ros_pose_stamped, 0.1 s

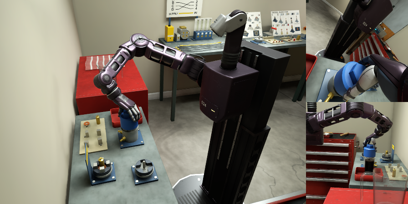R 435 -164 137, 0 1 -100, -75 66 1, 75, tips 13 -5 105, 18 83 106, 3 82 105, -11 77 102, -24 78 91. Base. Camera 689 590 703, -38 -76 -53, -90 45 0
pose: {position: {x: 0.4354, y: -0.1644, z: 0.1366}, orientation: {x: -0.414, y: 0.910, z: 0.004, w: 0.000}}
gripper: {position: 0.0751}
thumb: {thumb_x: 0.0129, thumb_y: -0.0054, thumb_z: 0.1047}
index: {index_x: 0.0178, index_y: 0.0826, index_z: 0.1056}
middle: {middle_x: 0.0030, middle_y: 0.0821, middle_z: 0.1054}
ring: {ring_x: -0.0109, ring_y: 0.0770, ring_z: 0.1019}
little: {little_x: -0.0237, little_y: 0.0784, little_z: 0.0905}
base: {forward: 0.0000, left: 0.0000, turn_left: 0.000}

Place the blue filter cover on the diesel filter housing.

pose: {position: {x: 0.4351, y: -0.1637, z: 0.1338}, orientation: {x: -0.413, y: 0.911, z: 0.003, w: 0.001}}
gripper: {position: 0.0599}
thumb: {thumb_x: 0.0119, thumb_y: 0.0366, thumb_z: 0.1037}
index: {index_x: 0.0165, index_y: 0.0593, index_z: 0.1069}
middle: {middle_x: 0.0040, middle_y: 0.0651, middle_z: 0.1044}
ring: {ring_x: -0.0104, ring_y: 0.0725, ring_z: 0.1024}
little: {little_x: -0.0236, little_y: 0.0785, little_z: 0.0907}
